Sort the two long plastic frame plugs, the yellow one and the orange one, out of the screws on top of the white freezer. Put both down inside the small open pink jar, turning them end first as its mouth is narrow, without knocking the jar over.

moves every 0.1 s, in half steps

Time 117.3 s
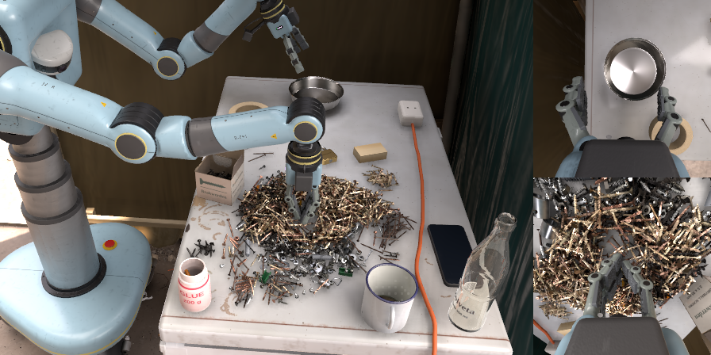C539 R521681446504600500400504507000e441639455 L526658572550587496492500400104e437661579

hold
hold
hold
hold
hold
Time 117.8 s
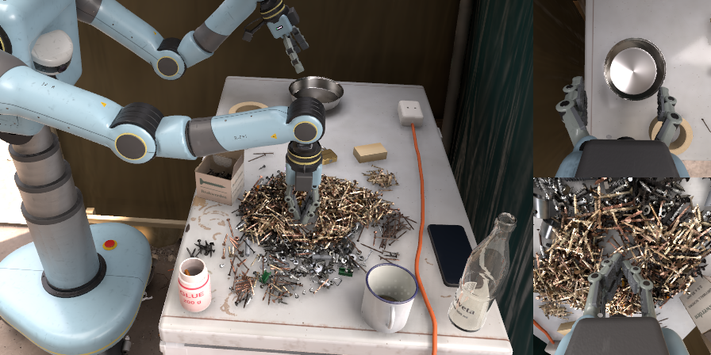C539 R521681446504600500400504507000e441639455 L526658572550587496492500400104e437661579

hold
hold
hold
hold
hold
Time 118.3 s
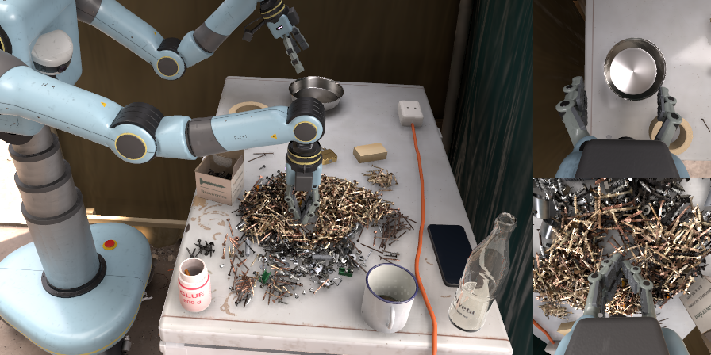C539 R521681446504600500400504507000e441639455 L526658572550587496492500400104e437661579

hold
hold
hold
hold
hold
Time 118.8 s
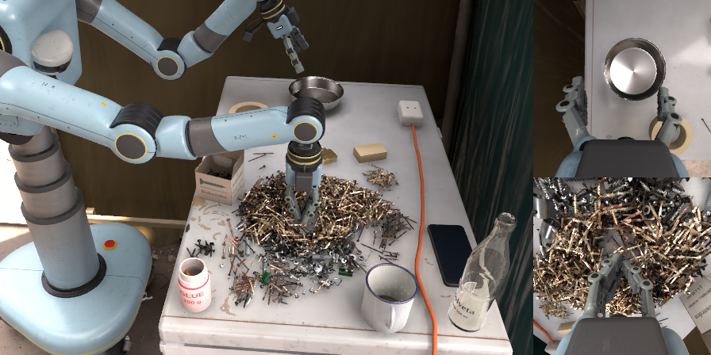C539 R521681446504600500400504507000e441639455 L526658572550587496492500400104e437661579

hold
hold
hold
hold
hold
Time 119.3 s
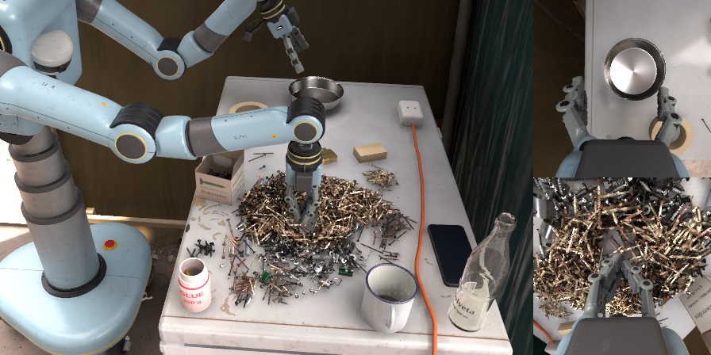C539 R521681446504600500400504507000e441639455 L526658572550587496492500400104e437661579

hold
hold
hold
hold
hold
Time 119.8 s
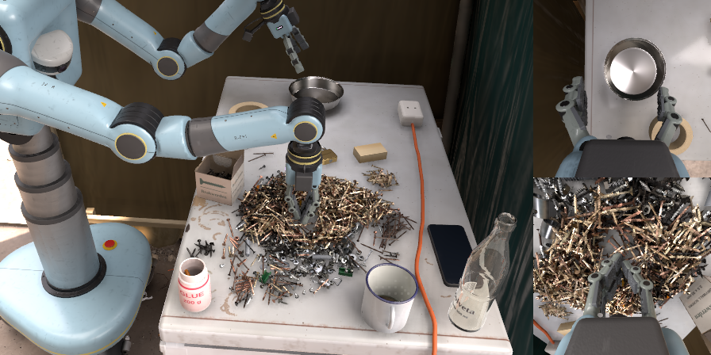C539 R521681446504600500400504507000e441639455 L526658572550587496492500400104e437661579

hold
R496508504
R495508508
R491508509
R489508509
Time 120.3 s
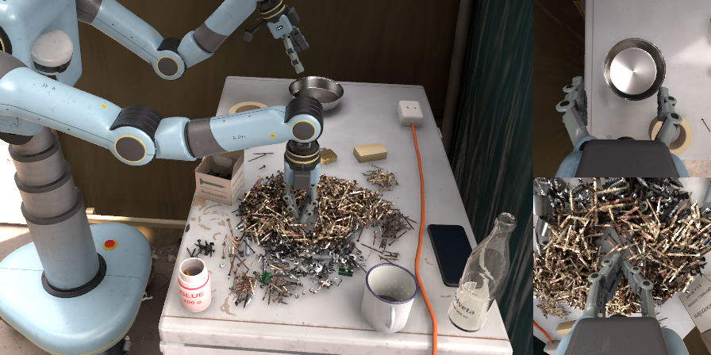C539 R520682447504600500400504507000e440640456 L526658572550587496492500400104e437661579

R485508506
R483508504
R484508502
R482508502
R480508502
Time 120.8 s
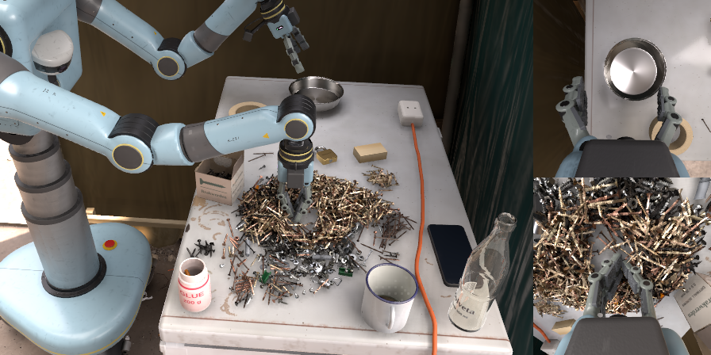C539 R517681448505600500400505506000e438646456 L526658572550587496492500400104e437661580

R480508502
R482508500
R486508501
R490510501
hold
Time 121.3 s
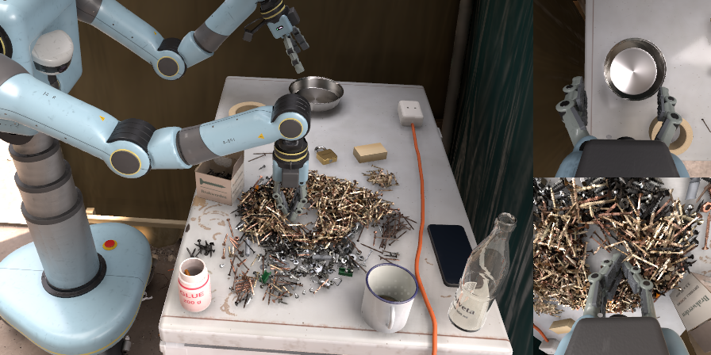C539 R515681448505600500400505507000e437649456 L526658572550587496492500400104e437661579

hold
hold
hold
hold
hold
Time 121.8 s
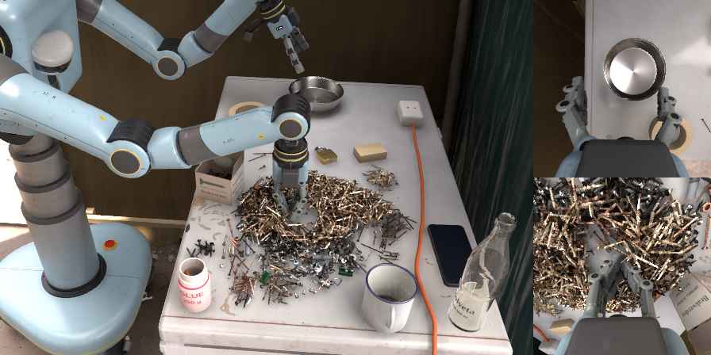C539 R515681448505600500400505507000e437648456 L526658572550587496492500400104e437661579

hold
hold
hold
hold
hold
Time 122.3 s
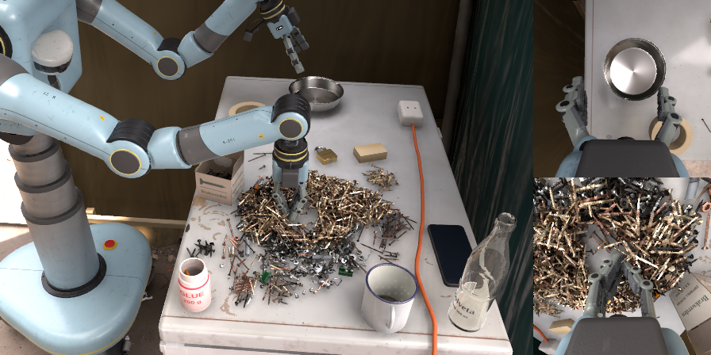C539 R515681448505600500400505507000e437648456 L526658572550587496492500400104e437661579

hold
hold
hold
hold
hold
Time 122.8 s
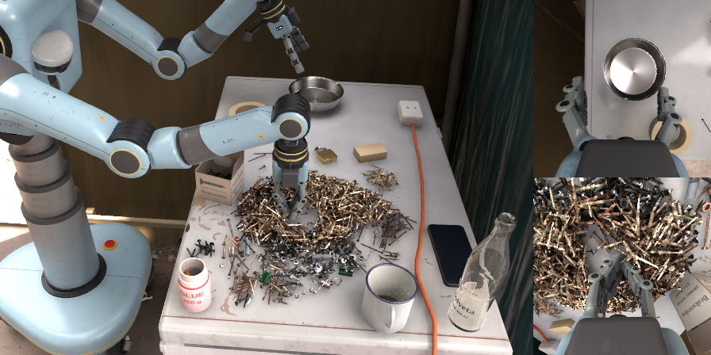C539 R515681448505600500400504507000e437648456 L526658572550587496492500400104e437661579

hold
hold
hold
hold
hold
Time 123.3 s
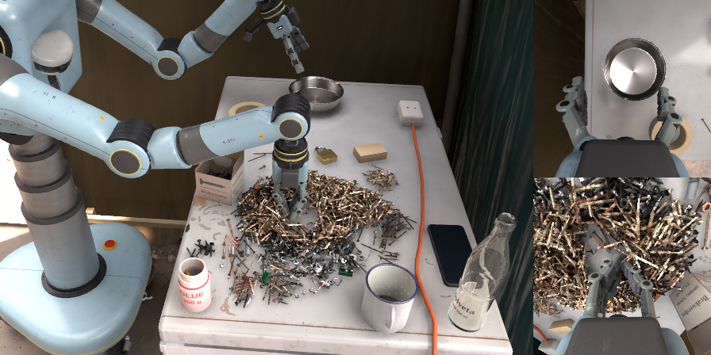C539 R515681448505600500400504507000e437648456 L526658572550587496492500400104e437661579

hold
hold
hold
hold
hold
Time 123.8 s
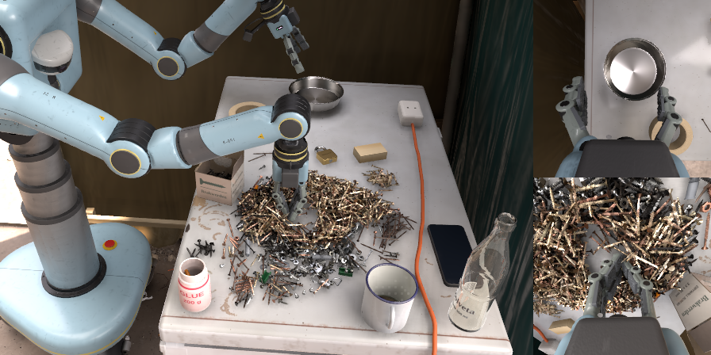C539 R515681448505600500400504507000e437648456 L526658572550587496492500400104e437661579

hold
hold
hold
hold
hold
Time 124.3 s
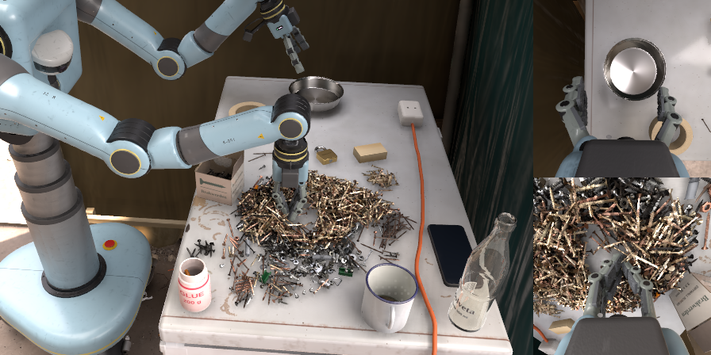C539 R515681448505600500400504507000e437648456 L526658572550587496492500400104e437661579

hold
hold
hold
hold
hold
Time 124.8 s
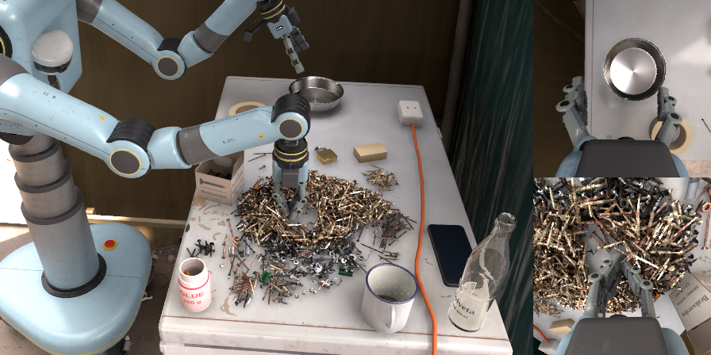C539 R515681448505600500400504507000e437648456 L526658572550587496492500400104e437661579

hold
hold
hold
hold
hold
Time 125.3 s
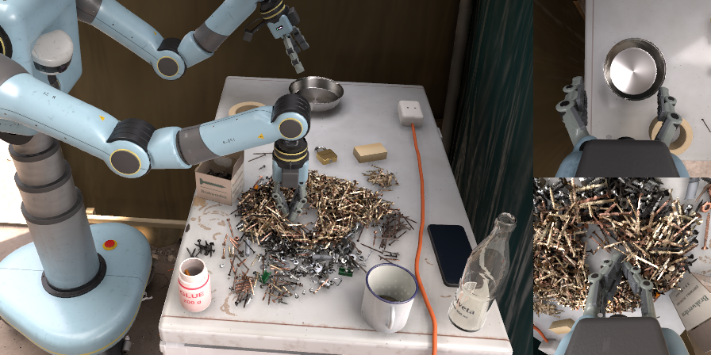C539 R515681448505600500400504507000e437648456 L526658572550587496492500400104e437661579

hold
hold
hold
hold
hold
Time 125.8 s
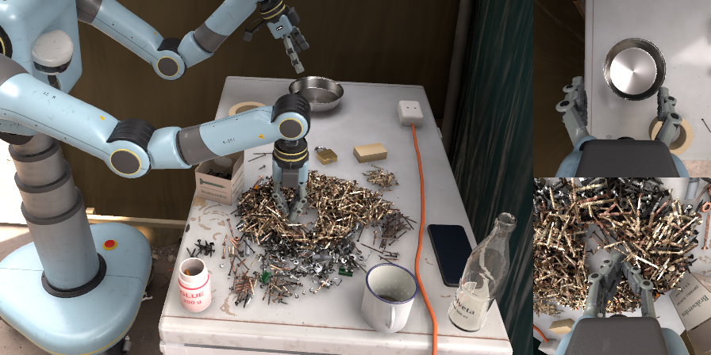C539 R515681448505600500400504507000e437648456 L526658572550587496492500400104e437661579

hold
hold
hold
hold
hold
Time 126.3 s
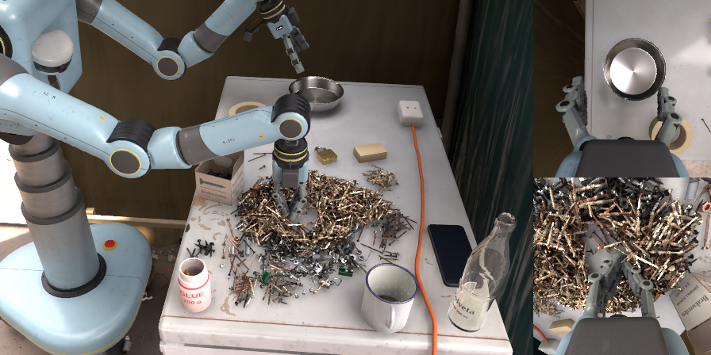C539 R515681448505600500400504507000e437648456 L526658572550587496492500400104e437661579

hold
hold
hold
hold
hold
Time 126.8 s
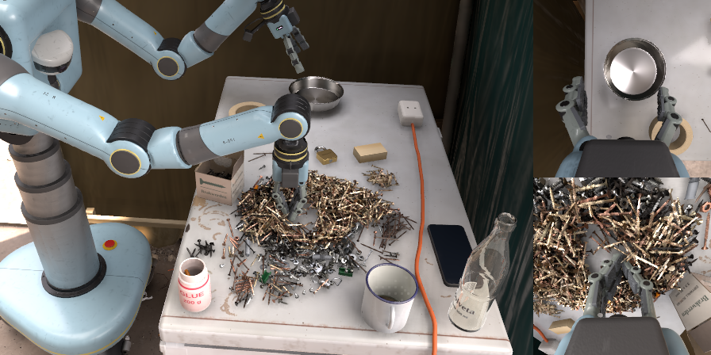C539 R515681448505600500400504507000e437648456 L526658572550587496492500400104e437661579

hold
hold
hold
hold
hold
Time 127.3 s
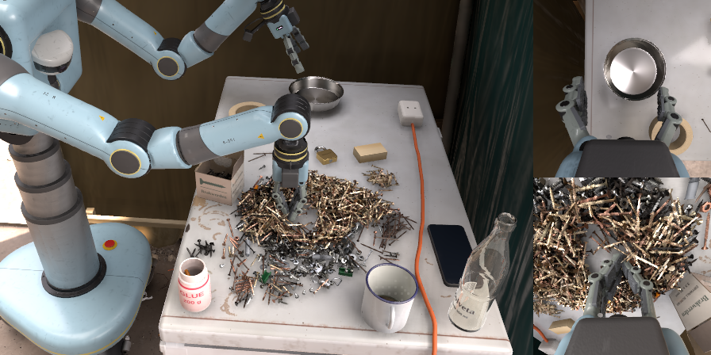C539 R515681448505600500400504507000e437648456 L526658572550587496492500400104e437661579

hold
hold
R498508498500504502523
R505504494500510502500
R507504495500514502500
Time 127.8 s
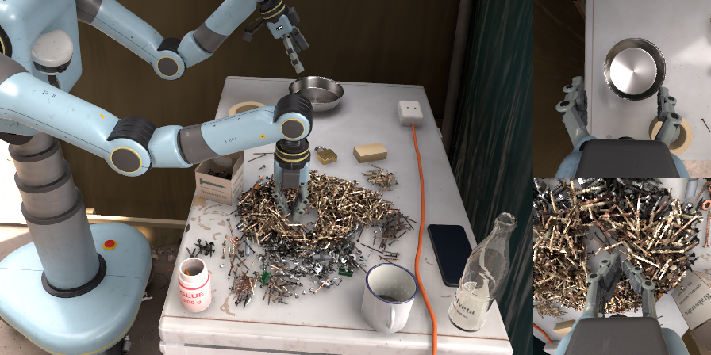C539 R516681448504600500401504511011e437647456 L526658572550587496492500400104e437661579

R508504497500518502500
R504504498500520500500
R502506502500518500500
R503506506500516500500
R503508512500512500500
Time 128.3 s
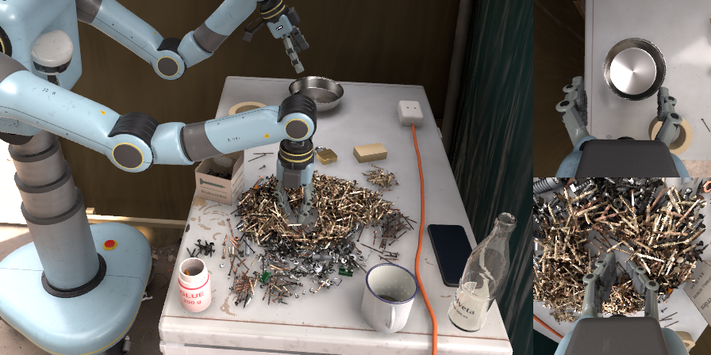C539 R517681448504600500404504526021e438645456 L526658572550587496492500400104e437661579

R500508516500508500500
R500508520502506502500
R500508520
R500506518
R500504516
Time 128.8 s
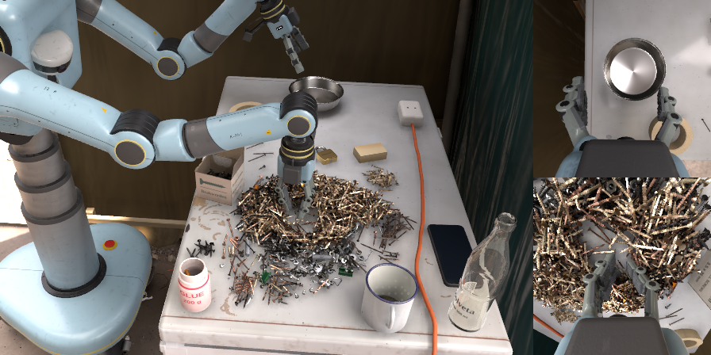C539 R518682452503600500405503530021e439644459 L526658572550587496492500400104e437661579

R501504514
R499504512
hold
hold
hold
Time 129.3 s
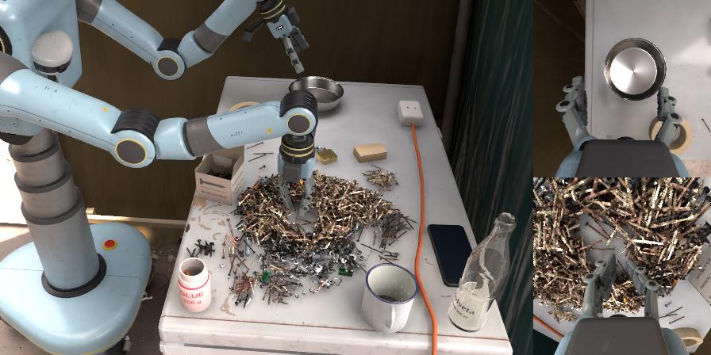C539 R518682453503600500405503530021e439644460 L526658572550587496492500400104e437661580

hold
hold
hold
hold
hold
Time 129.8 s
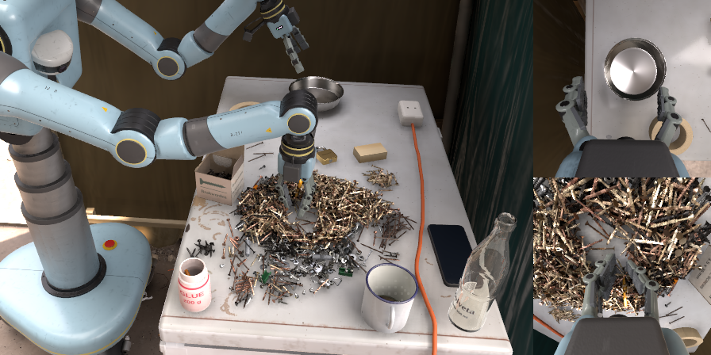C539 R518682453503600500405503530021e439644460 L526658572550587496492500400104e437661580

hold
hold
R500504502500500500500
hold
hold
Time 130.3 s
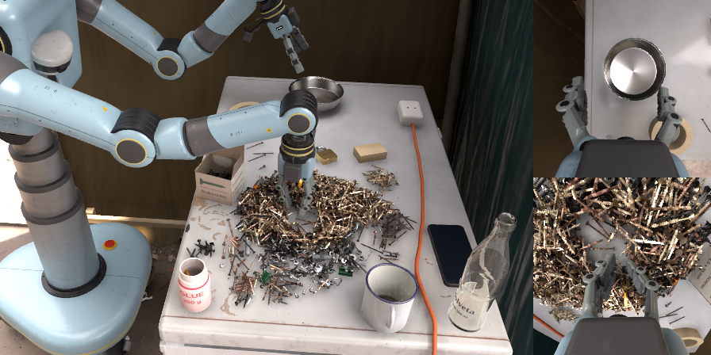C539 R518682453504600500405503530021e439644460 L526658572550587496492500400104e437661579

hold
hold
hold
hold
hold
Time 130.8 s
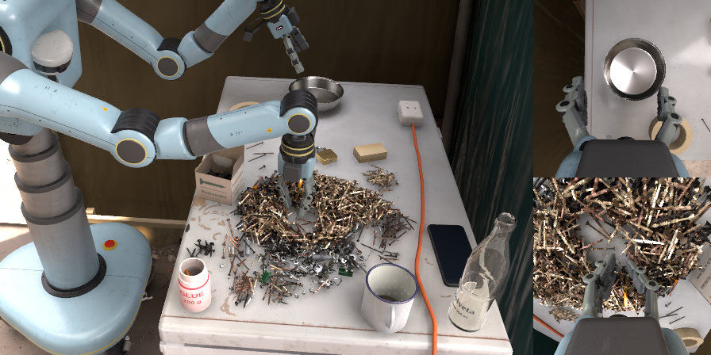C539 R518682453504600500405503530021e439644460 L526658572550587496492500400104e437661579

hold
hold
hold
hold
hold
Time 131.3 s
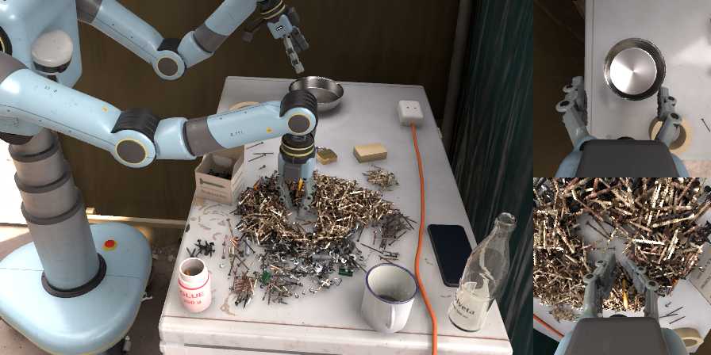C539 R518682453504600500405504530021e439644460 L526658572550587496492500400104e437661579

hold
hold
hold
hold
hold
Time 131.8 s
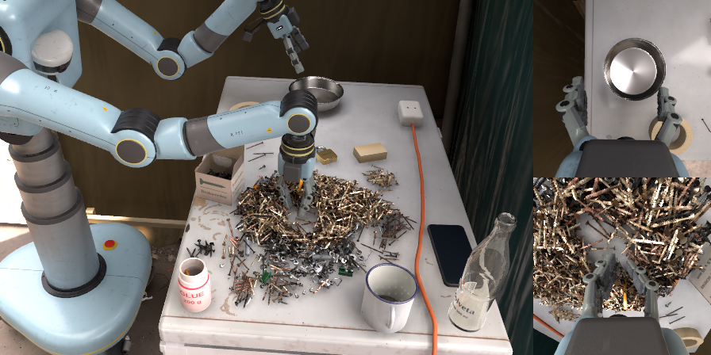C539 R518682453504600500405504530021e439644460 L526658572550587496492500400104e437661579

hold
hold
hold
hold
hold
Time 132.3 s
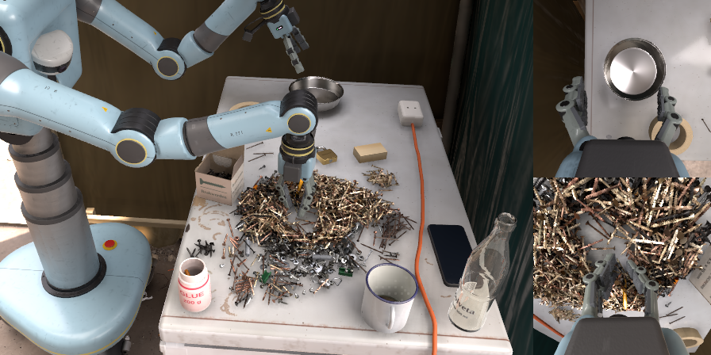C539 R518682453504600500405504530021e439644460 L526658572550587496492500400104e437661579

hold
hold
hold
hold
hold
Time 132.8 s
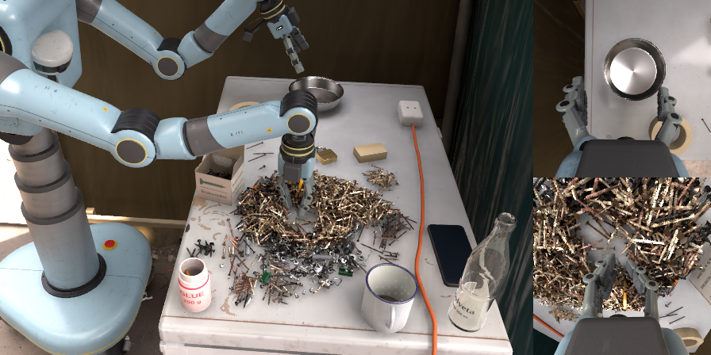C539 R518682453504600500405504530021e439644460 L526658572550587496492500400104e437661579

hold
hold
hold
hold
hold
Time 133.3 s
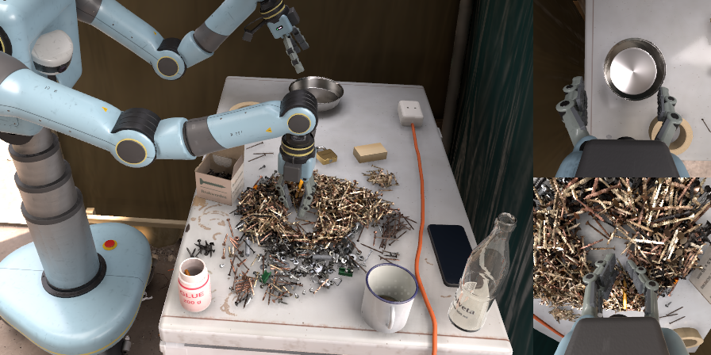C539 R518682453504600500405504530021e439644460 L526658572550587496492500400104e437661579

hold
hold
hold
hold
hold
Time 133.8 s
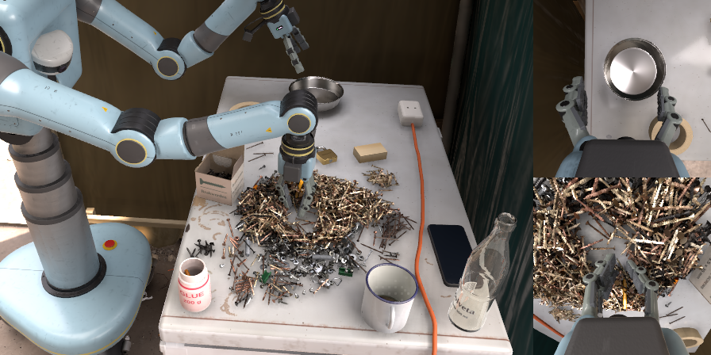C539 R518682453504600500405504530021e439644460 L526658572550587496492500400104e437661579

hold
hold
hold
hold
hold
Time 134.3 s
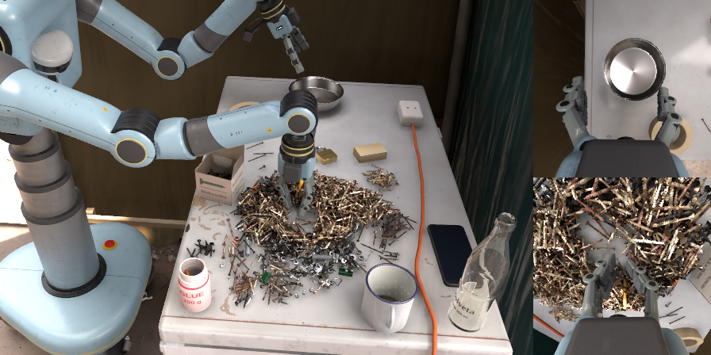C539 R518682453504600500405504530021e439644460 L526658572550587496492500400104e437661579

hold
hold
hold
hold
hold
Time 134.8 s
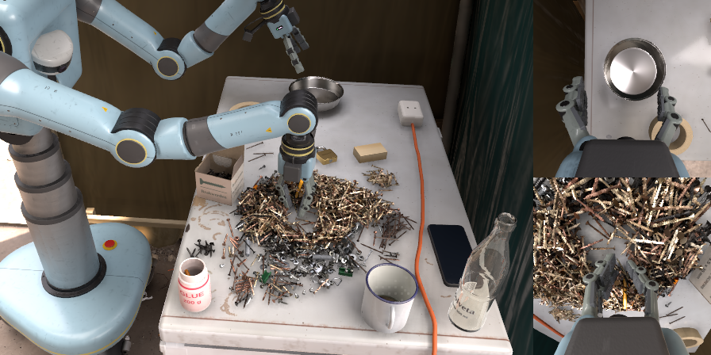C539 R518682453504600500405504530021e439644460 L526658572550587496492500400104e437661579

hold
hold
hold
hold
hold
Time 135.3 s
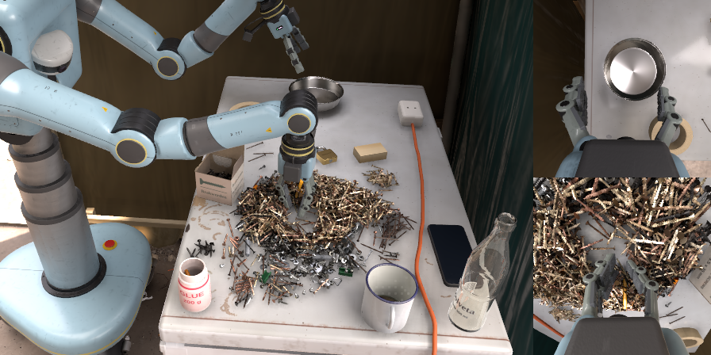C539 R518682453504600500405504530021e439644460 L526658572550587496492500400104e437661579

hold
hold
hold
hold
hold
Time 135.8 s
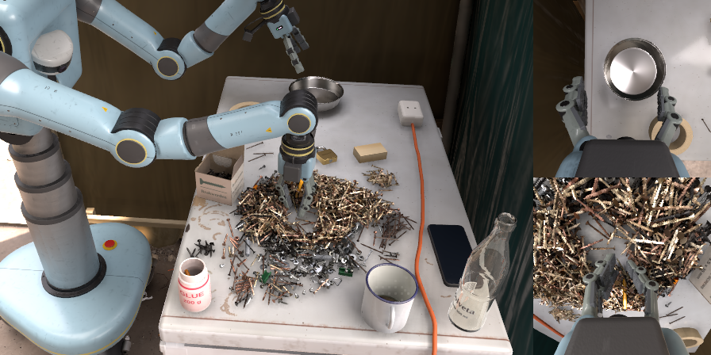C539 R518682453504600500405504530021e439644460 L526658572550587496492500400104e437661579

hold
hold
hold
hold
hold
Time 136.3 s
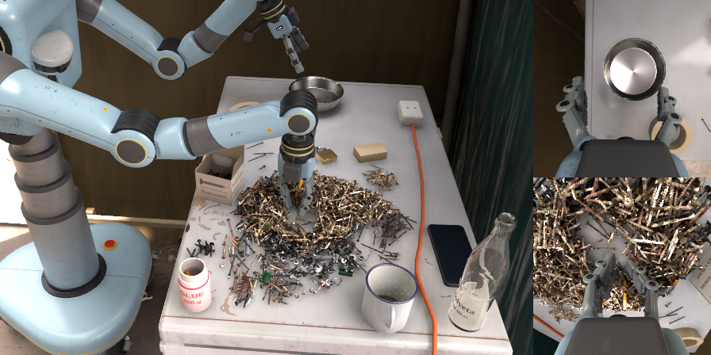C539 R518682453504600500405504530021e439644460 L526658572550587496492500400104e437661579

hold
hold
hold
hold
hold
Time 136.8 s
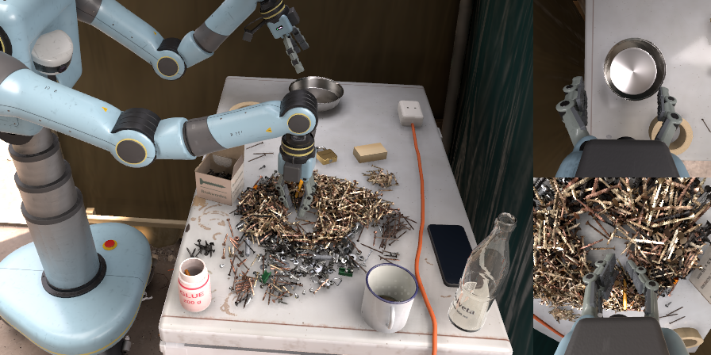C539 R518682453504600500405504530021e439644460 L526658572550587496492500400104e437661579

hold
hold
hold
hold
hold
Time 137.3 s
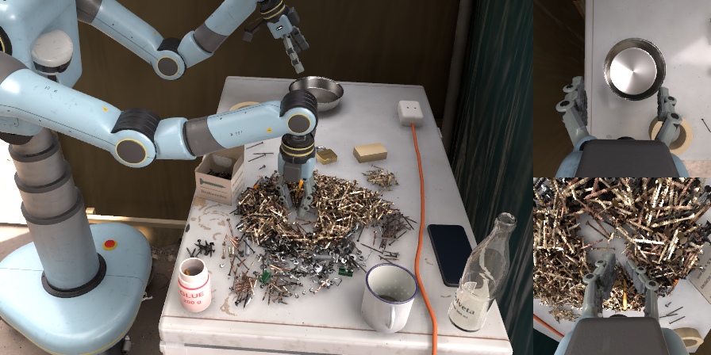C539 R518682453504600500405504530021e439644460 L526658572550587496492500400104e437661579

hold
hold
hold
hold
hold
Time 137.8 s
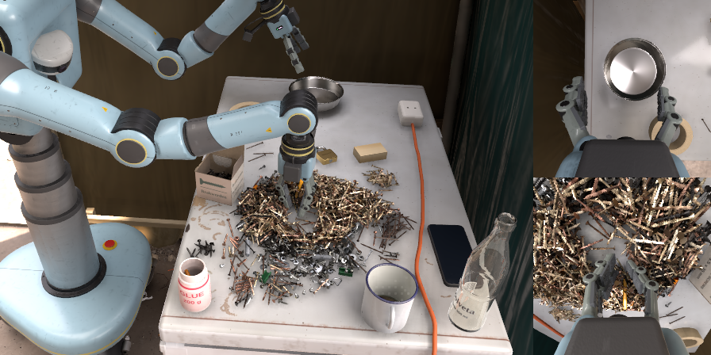C539 R518682453504600500405504530021e439644460 L526658572550587496492500400104e437661579

hold
hold
hold
hold
hold
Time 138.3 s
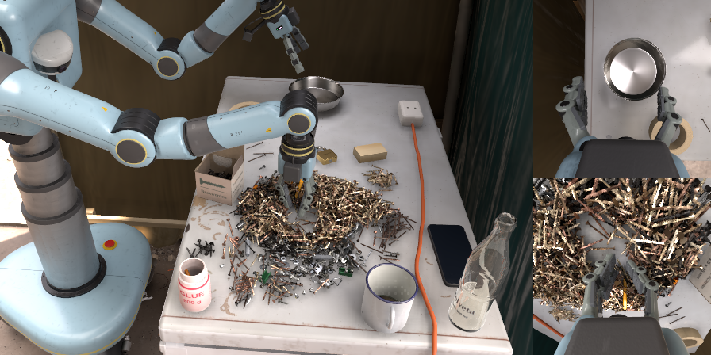C539 R518682453504600500405504530021e439644460 L526658572550587496492500400104e437661579

hold
hold
hold
hold
hold
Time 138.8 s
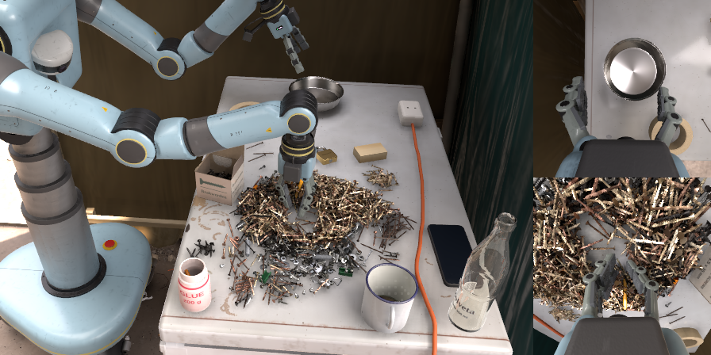C539 R518682453504600500405504530021e439644460 L526658572550587496492500400104e437661579

hold
hold
hold
hold
hold
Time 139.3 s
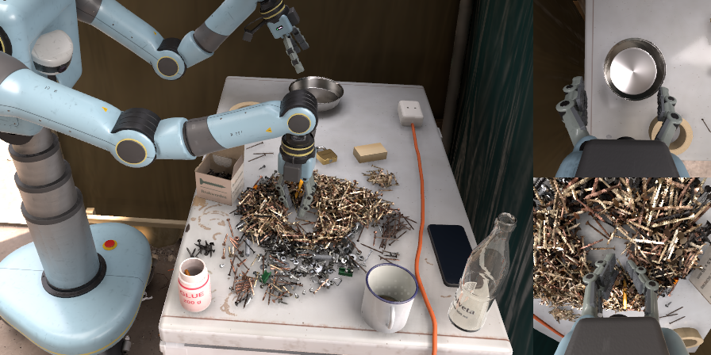C539 R518682453504600500405503530021e439644460 L526658572550587496492500400104e437661579

R498504502
hold
hold
hold
hold
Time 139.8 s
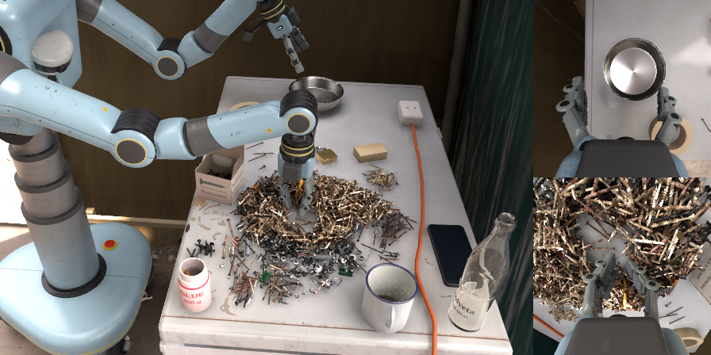C539 R518682453504600500405504530021e439644460 L526658572550587496492500400104e437661579

hold
hold
hold
hold
hold
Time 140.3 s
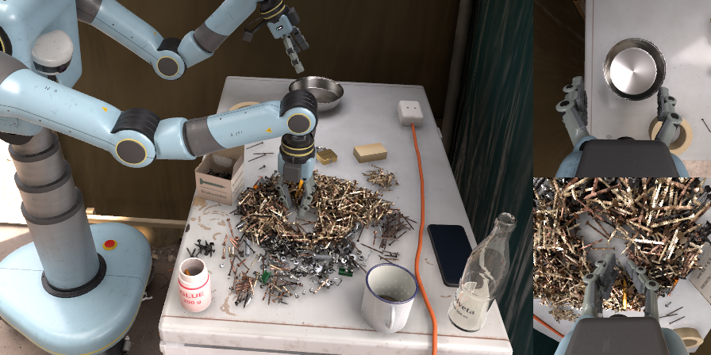C539 R518682453504600500405504530021e439644460 L526658572550587496492500400104e437661579

hold
hold
hold
hold
hold
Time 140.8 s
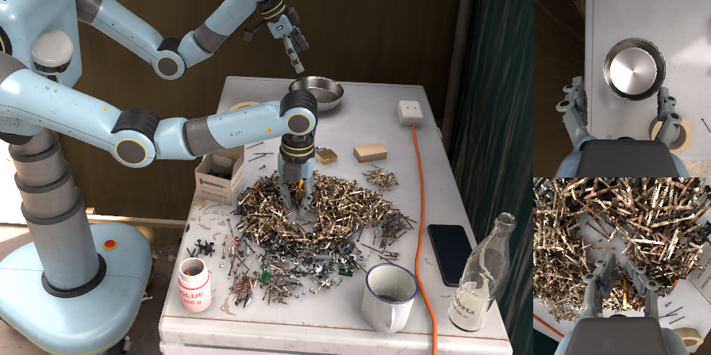C539 R518682453504600500405504530021e439644460 L526658572550587496492500400104e437661579

hold
hold
hold
hold
hold
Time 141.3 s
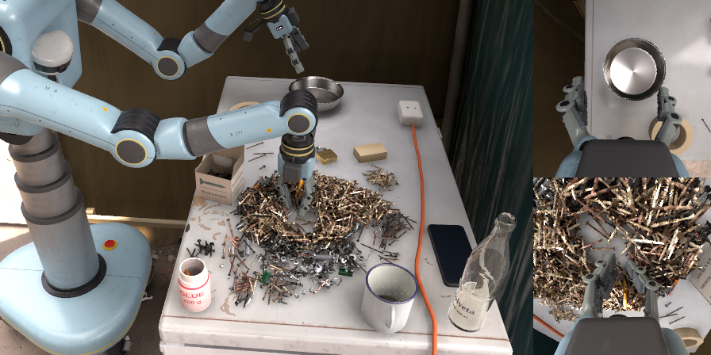C539 R518682453504600500405504530021e439644460 L526658572550587496492500400104e437661579

hold
hold
hold
hold
hold
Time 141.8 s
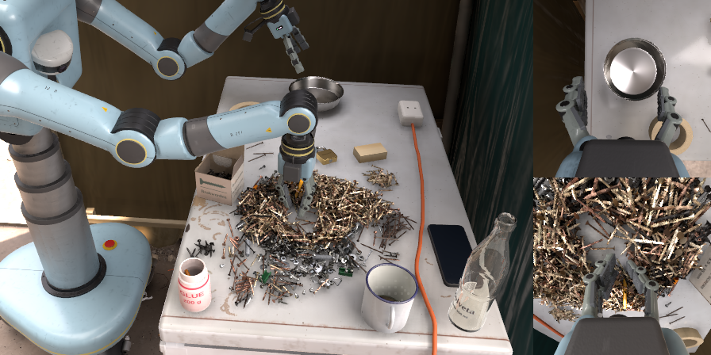C539 R518682453504600500405504530021e439644460 L526658572550587496492500400104e437661579

hold
hold
hold
hold
hold
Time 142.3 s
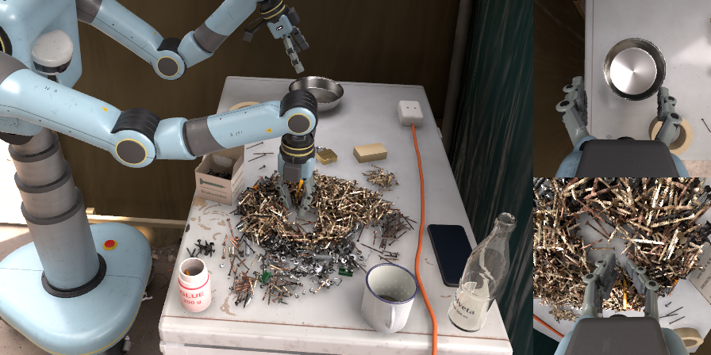C539 R518682453504600500405504530021e439644460 L526658572550587496492500400104e437661579

hold
hold
hold
hold
hold
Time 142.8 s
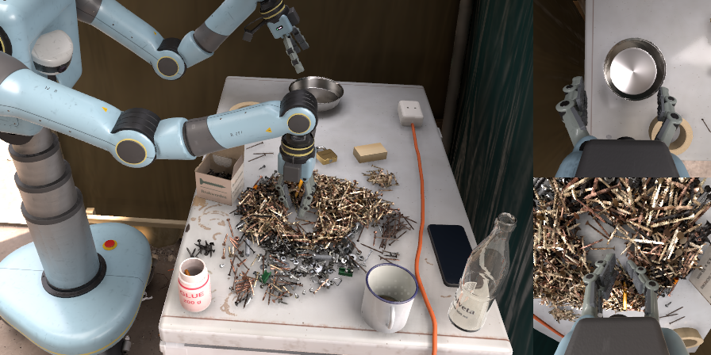C539 R518682453504600500405504530021e439644460 L526658572550587496492500400104e437661579

hold
hold
hold
hold
hold
